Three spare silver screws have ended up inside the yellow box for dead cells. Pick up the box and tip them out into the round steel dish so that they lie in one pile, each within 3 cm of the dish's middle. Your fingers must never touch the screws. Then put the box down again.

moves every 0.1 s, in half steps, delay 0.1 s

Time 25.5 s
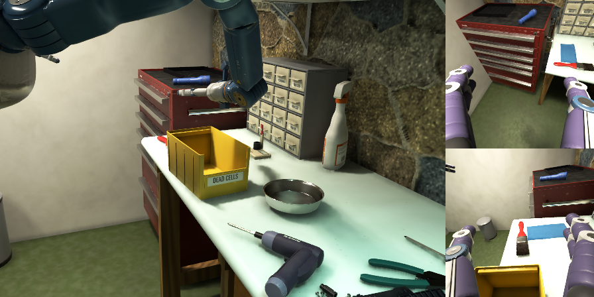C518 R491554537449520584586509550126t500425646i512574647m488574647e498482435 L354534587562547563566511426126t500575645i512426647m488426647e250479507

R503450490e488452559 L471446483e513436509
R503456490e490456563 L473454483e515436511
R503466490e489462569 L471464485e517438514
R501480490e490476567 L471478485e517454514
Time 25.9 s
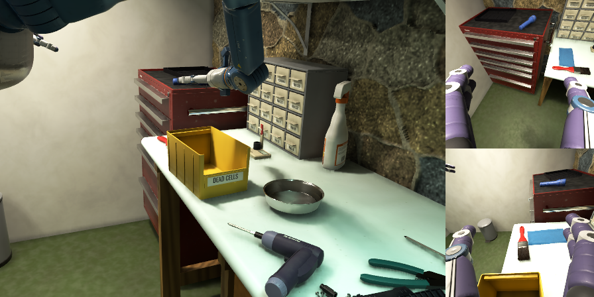C518 R491546537449520584586509550126t500425646i512574647m488574647e498473435 L354525587562547563566511426126t500575645i512426647m488426647e250470508

hold
hold
hold
hold
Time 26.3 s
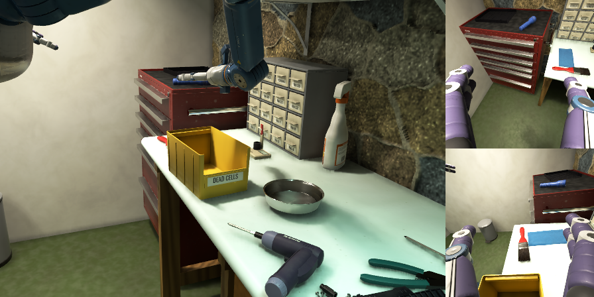C518 R491545538449520584586509550126t500425646i512574647m488574647e498470436 L354525587562547563566511426126t500575645i512426647m488426647e250467508

R505494488499496492500t500503500i500497500m500497500
R505496486499488484500t500512500i500488500m500488500
R507496487500482478500
R509498487500478474500t500510499i500490499m500490499
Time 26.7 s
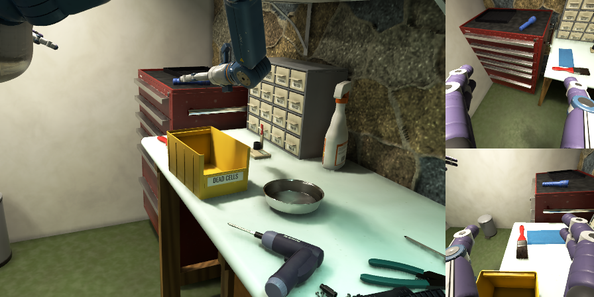C518 R491545537446523581584503555116t500433646i512565647m488565647e498469437 L354525587562547563566511426126t500575645i512426647m488426647e250467508

R509496487501476470500t500507499i500490499m500490499
R507496487501474470500t500506500i500489500m500489500
R507496487501474470500t500506500i500488500m500488500
R507498487501474472500t500506500i500487500m500487500
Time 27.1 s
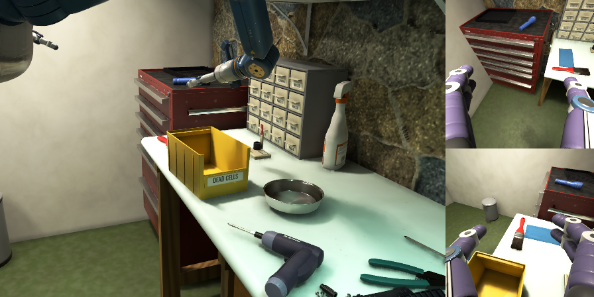C518 R493545536438534571571486569093t500442646i512553647m488553647e496467441 L354525587562547563566511426126t500575645i512426647m488426647e250467508

R509498487503474472500t500508500i500495500m500495500
R509498487503474472500t500508500i500495500m500495500
R507500487503472472500t500509500i500497500m500497500
R505500486503472472500t500498500i500499500m500499500
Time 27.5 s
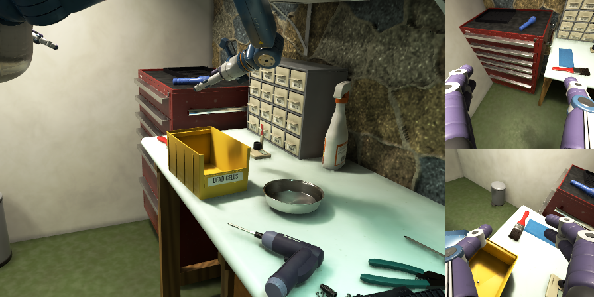C518 R494546535433546559553472580075t500451646i512544647m488544647e494465446 L354525587562547563566511426126t500575645i512426647m488426647e250467508

R505500486503472472500t500505500i500492500m500492500
R507498489502472474500t500503500i500499500m500499500
R507500489502470474500t500505500
R505502488502470474500t500503500i500502500m500502500
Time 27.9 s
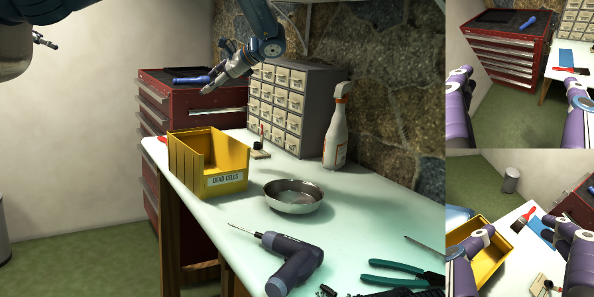C518 R495547533432557546528462588067t500456646i512539647m488539647e492464451 L354524587562547563566511426126t500575645i512426647m488426647e250467508

R505502486502470476500
R507500487502470476500
R507502487504470476500
R505502488504470476500
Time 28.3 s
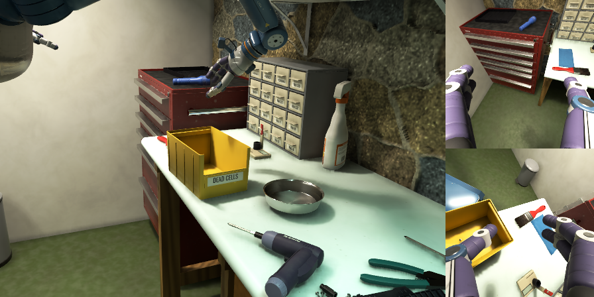C518 R496548532434567533501457590066t500458646i512541647m488541647e490463457 L354525587562547563566511426126t500575645i512426647m488426647e250467508

R505504488502470478500
R505504486502468478500
R503504486502468478500
R503504488502468478500
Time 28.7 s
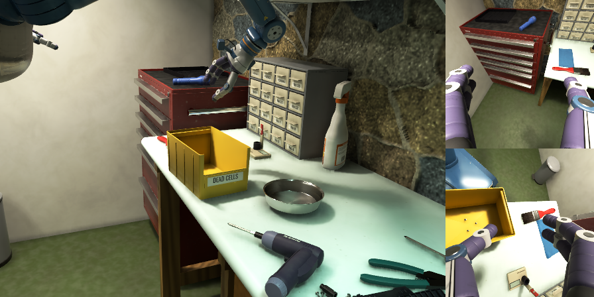C518 R498550531439577520474457586066t500458646i512541647m488541647e487462461 L354525587562547563566511426126t500575645i512426647m488426647e250467508

R505504488502468480500
R505506486502468480500
R505506488502468480500
R503506488502466480500
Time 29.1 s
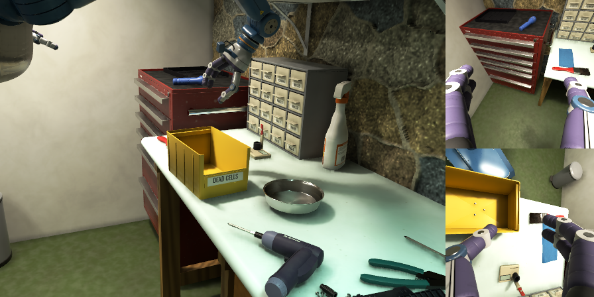C518 R499552529447584508449461576066t500458646i512541647m488541647e484461466 L354524587562547563566511426126t500575645i512426647m488426647e250467508

R503508486502466482500
R503508486500466482500
R503508486500466482500
R503508488500466482500
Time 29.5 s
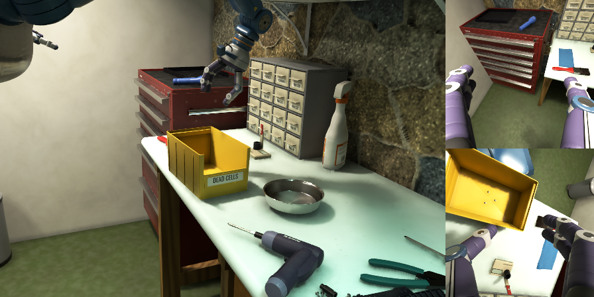C518 R500554528458591496426468560066t500458646i512541647m488541647e481459469 L354524587562547563566511426126t500575645i512426647m488426647e250467508

R505508488500466482500
R505510486499466484500
R503510486499464484500
R503510486498464484500
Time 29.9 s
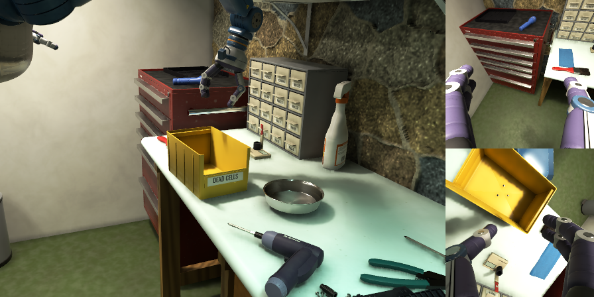C518 R501557527470595487411477539066t500458646i512541647m488541647e477458473 L354525587562547563566511426126t500575645i512426647m488426647e250467508

R503510486498464484500
R503510486497466486500
R505512488497464486500
R505512488497464486500
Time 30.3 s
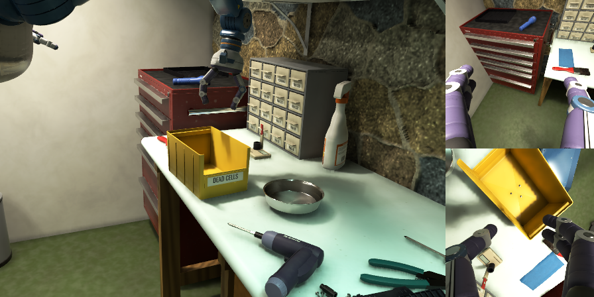C518 R502559526484597480402487515066t500458646i512541647m488541647e474456475 L354525587562547563566511426126t500575645i512426647m488426647e250467508

R503514488495464486500
R503512488495464486500
R503514486495464486500
R503512488495464486500
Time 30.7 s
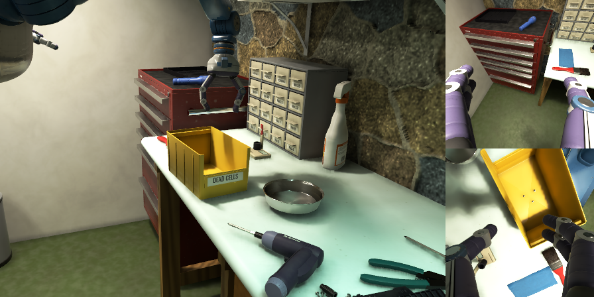C518 R504563525500597475401497489066t500458646i512541647m488541647e471455478 L354525587562547563566511426126t500575645i512426647m488426647e250467508

R503512486493464485500
R503512488493464485500
R505512488495470487500
R503510490495474489500
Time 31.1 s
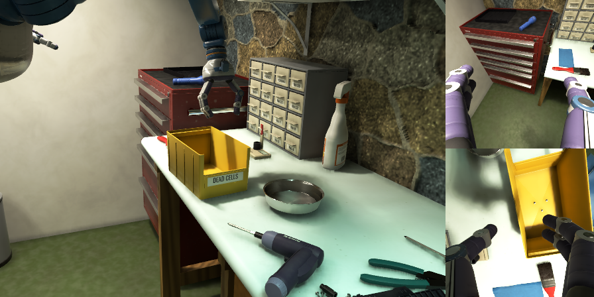C518 R505566523517595474408506461066t500458646i512541647m488541647e466454481 L354524587562547563566511426126t500575645i512426647m488426647e250467508

R503506490495482493500
R501502490496488496500
R501500492498494498500
hold
